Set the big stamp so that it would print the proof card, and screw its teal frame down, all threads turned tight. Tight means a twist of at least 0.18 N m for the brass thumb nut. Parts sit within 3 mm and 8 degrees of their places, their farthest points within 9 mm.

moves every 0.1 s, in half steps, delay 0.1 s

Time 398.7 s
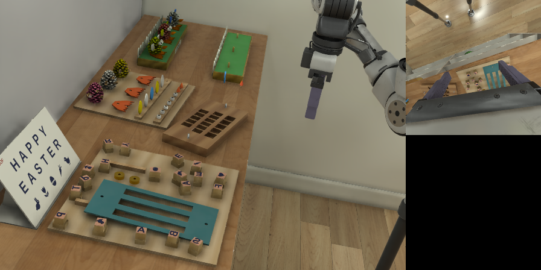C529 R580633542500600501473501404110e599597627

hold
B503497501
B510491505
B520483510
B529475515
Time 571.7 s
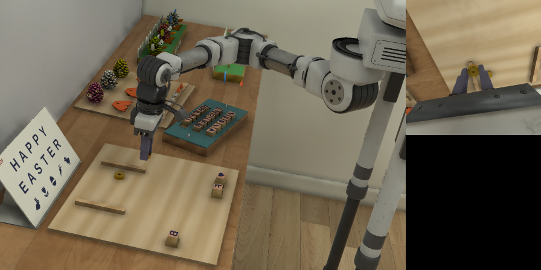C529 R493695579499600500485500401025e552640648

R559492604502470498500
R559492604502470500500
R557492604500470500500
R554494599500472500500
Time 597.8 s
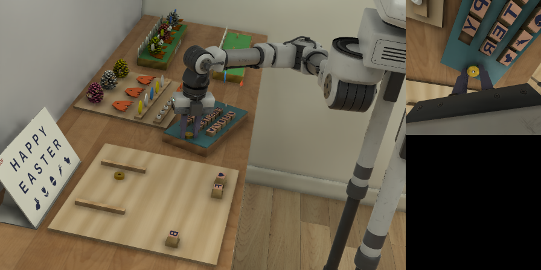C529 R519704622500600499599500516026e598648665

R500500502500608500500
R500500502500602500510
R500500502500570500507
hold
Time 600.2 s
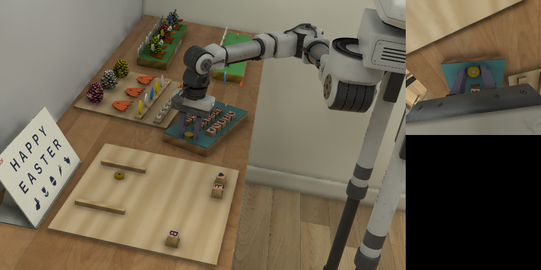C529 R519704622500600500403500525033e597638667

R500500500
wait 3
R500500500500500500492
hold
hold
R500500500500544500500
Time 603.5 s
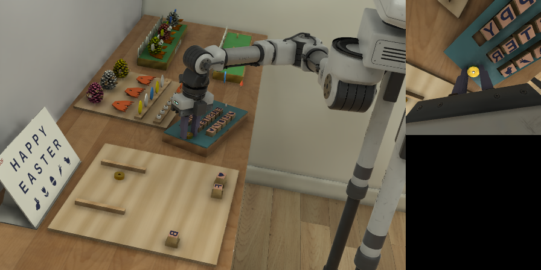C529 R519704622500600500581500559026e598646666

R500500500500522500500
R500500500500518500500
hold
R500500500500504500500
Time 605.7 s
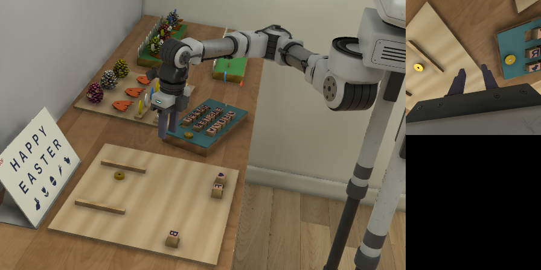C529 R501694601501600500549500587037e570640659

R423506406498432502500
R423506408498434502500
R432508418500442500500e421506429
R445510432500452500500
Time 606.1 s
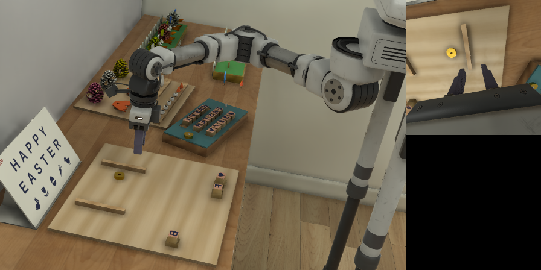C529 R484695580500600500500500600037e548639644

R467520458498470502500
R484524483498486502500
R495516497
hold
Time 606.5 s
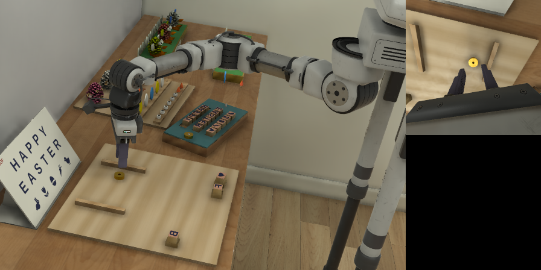C529 R476699570500600500475500597037e539641635

hold
hold
hold
R500510500
R500520500
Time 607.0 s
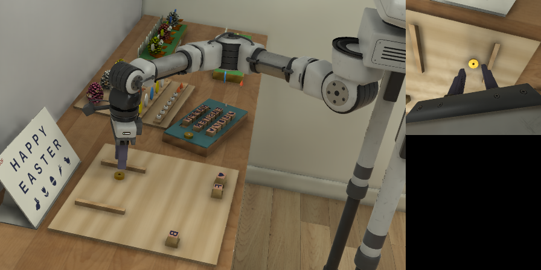C529 R476699570500600500475500597037e539641635

R500534500
R500544502
R500538502
R500524500
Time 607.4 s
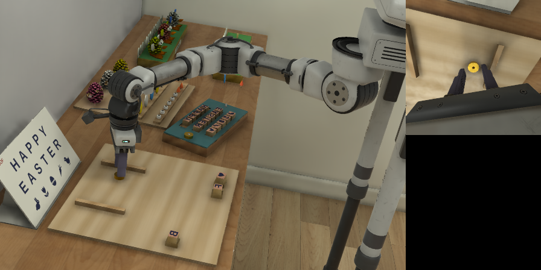C529 R476706570500600500475500597037e539644635

R500512500
R500504500
hold
R500500500500500500478
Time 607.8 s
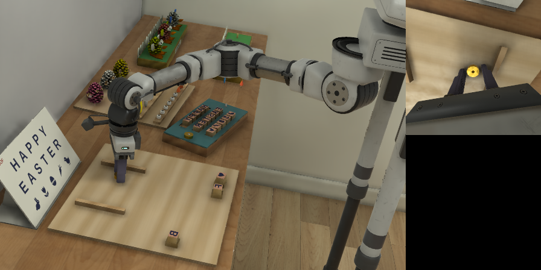C529 R476709570500600500475500597037e539646634

hold
hold
hold
hold
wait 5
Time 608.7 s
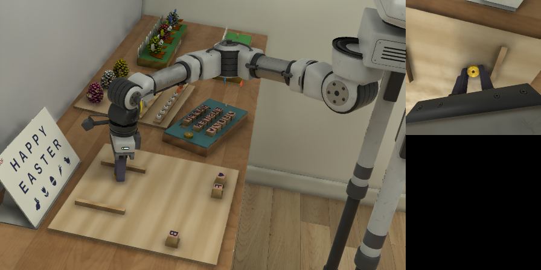C529 R476709570500600500475500597026e539646634

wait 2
R500486500
R502470502500498500500
R509448512500492500500
R518436529500482500500
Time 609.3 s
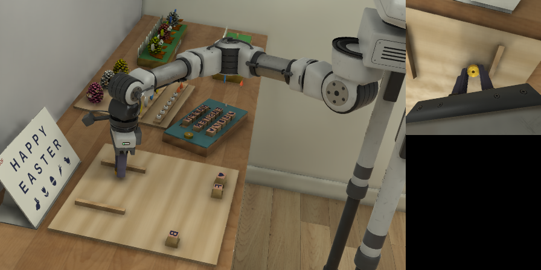C529 R476705570500600500473500596026e539644635

R535446558500464500500
R552468583500446500500
R561484595500438500500
R564492597502436498500e585500564
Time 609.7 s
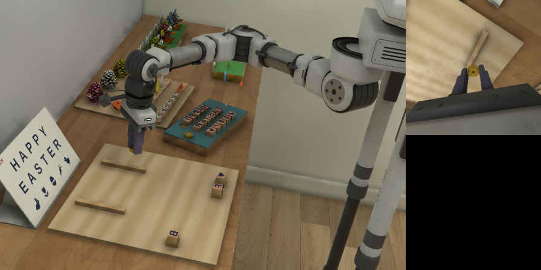C529 R485695585499600500445500583026e549638645

R564496599502436498500
R564496599500436500500
R562496599500436500500
R562496597502436498500
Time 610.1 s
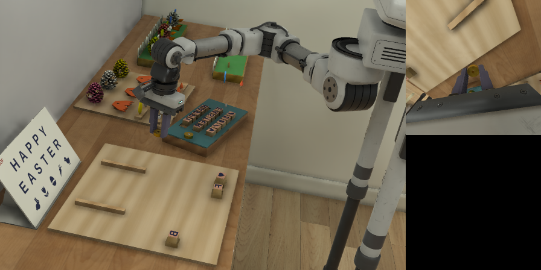C529 R499694606499600500412499548026e570638659

R561496593502438498500
R558496590500440500500
R558496590500440500500
R556496588500440498500e588500512
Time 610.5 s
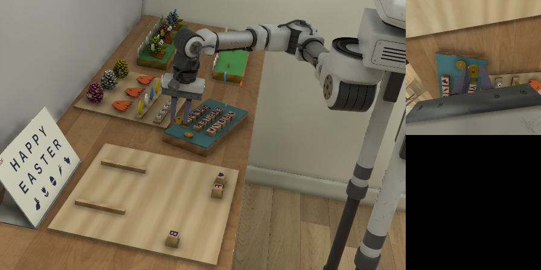C529 R512693627499600500400499504026e591636666

R556496588500442498500e581502505
R555496586502444500500e580502501
R555496586502444500500e575494498
R555498584500444500500e573494495
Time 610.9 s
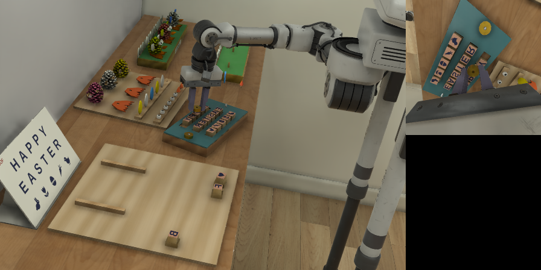C529 R524693646499600500408500461026e610636667

R553496585500444500500e566498492
R553496585502444500500
R554496583502444500500
R552498581500446498500
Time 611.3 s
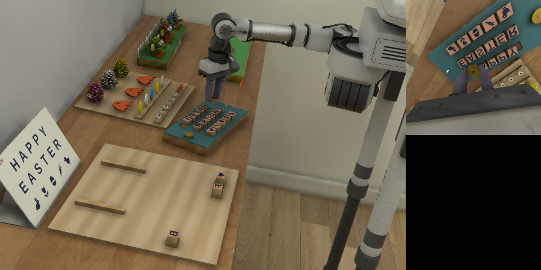C529 R536692664499600500432500427026e625636666

R546508572500452498500
R537520558502462500500
R522526534502478500500
R506526511500490500500
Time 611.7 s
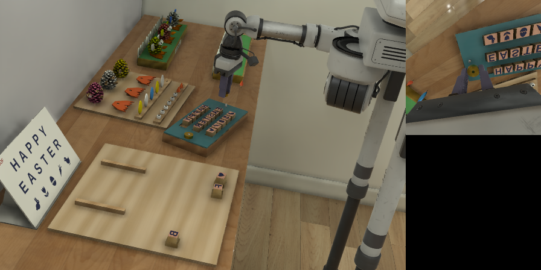C529 R545694679500600500458500409026e634636664

R500518502
hold
R500500500
hold
hold
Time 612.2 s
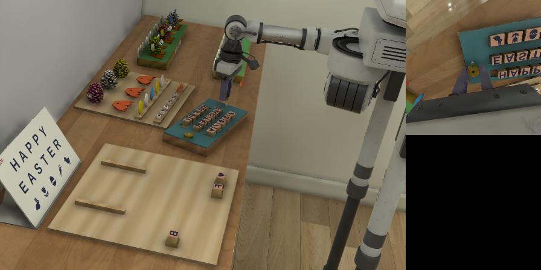C529 R545697679500600500460500408026e634637663

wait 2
R505504497
R511512496
R511516496
R505514497
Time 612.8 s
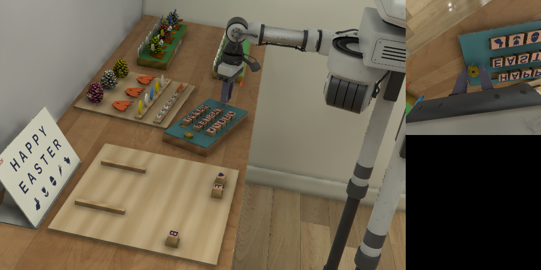C529 R547699679500600500460500408026e635638663

R502514498
R502514500
R500510500
R500508500
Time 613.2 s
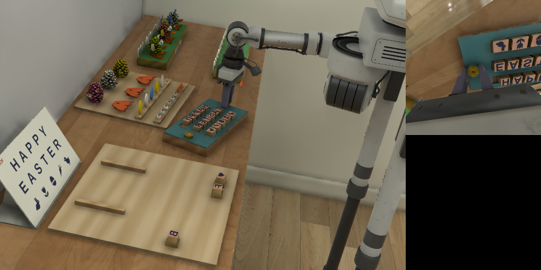C529 R547702678500600500460500408026e636639662

hold
hold
R500500500
hold
R500500500500508500500
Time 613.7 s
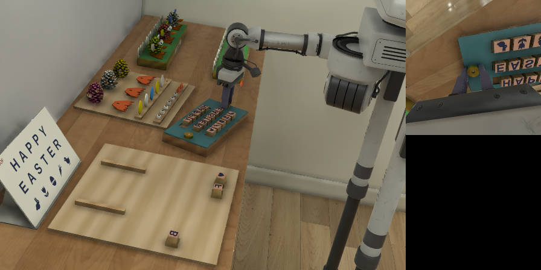C529 R547703678500600500460500408026e636640662

R500500500500544500500e502510500
R500500500500584500500
R500500500500604500500
R500500500500608500500e500512498
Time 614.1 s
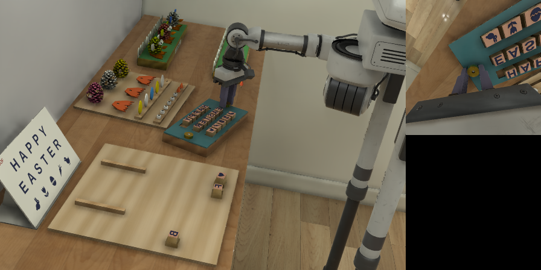C529 R547703678500600500426500433026e636641662

R500500500500606500500
R500500498500606500500
R500500498500606500500
R498500500500606500500e500518498
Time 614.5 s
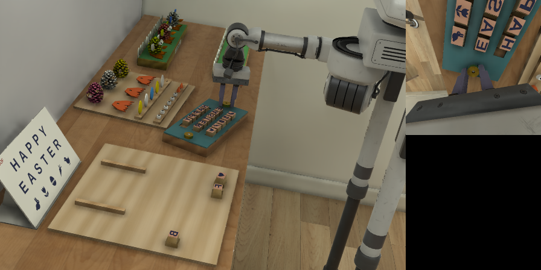C529 R547703678500600500400500507026e636643662

R498500500500606500500
R498500500500608500500
R498500500500608500500
R498502500500606500500e500516498
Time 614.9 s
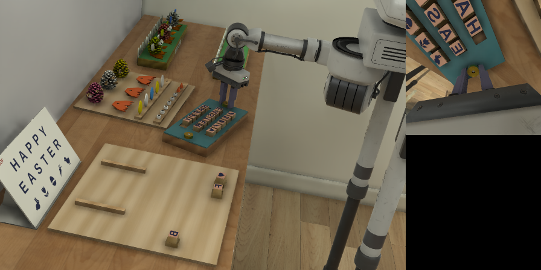C529 R547703678500600500436500577025e636646662

R498502500500606502500
R498502500500606500500
R498502500500606500500e497522497
R498502500500608502500
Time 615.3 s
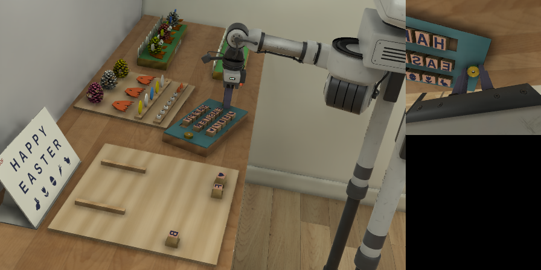C529 R547703678500600500510500599025e636649661

R498502500500608502500
R498502500500606500500
R498502500500606500500
R500502502500606500500
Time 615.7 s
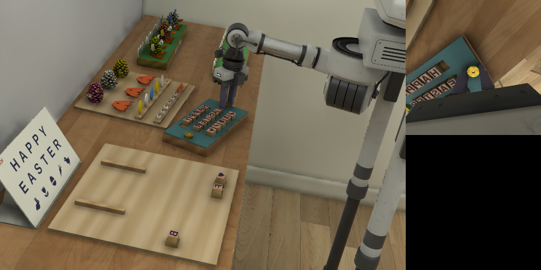C529 R547703678500600500579500561025e636653661

R500502502500608500500e502492502
R500502502500608500500
R500502502500606500500
R500502502500606500500
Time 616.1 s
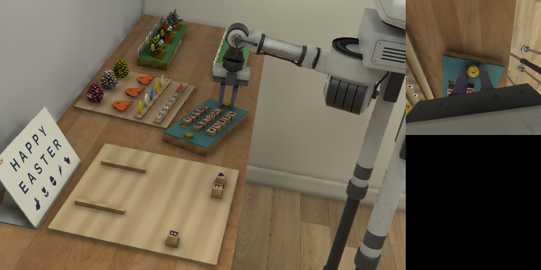C529 R547703678500600500599500486025e636654661

R500502502500608500500e502492502
R500502502500608500500
R500502502500606500500
R500502502500600500510
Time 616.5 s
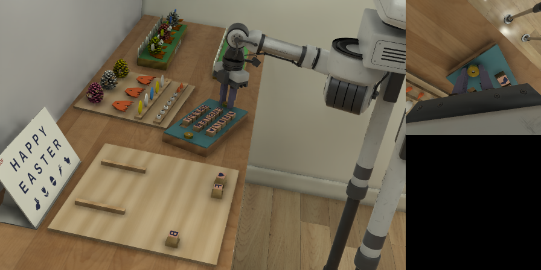C529 R547703678499600500558500419025e635654661

R502502502500570500507
hold
R502502500500466500500
R500502500500416500500
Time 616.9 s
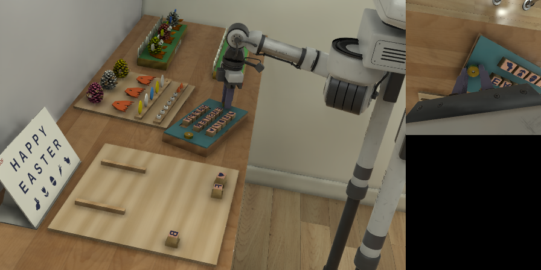C529 R547703678499600500524500403031e635657660

R500500500502396500500
R500500500502392500500
R500500500500392500500
R500498502500392500500
